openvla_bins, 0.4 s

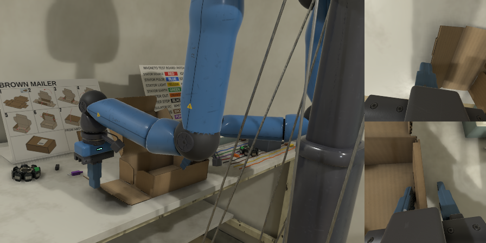R 25 152 1249, -34 63 70, 67 -36 65, 44. L -244 170 948, -6 96 28, 70 -16 70, 0. Base. Camera 467, 9 -97 -23

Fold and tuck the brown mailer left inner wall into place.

128 128 128 128 128 128 119 130 125 129 133 130 123 1 128 128 128
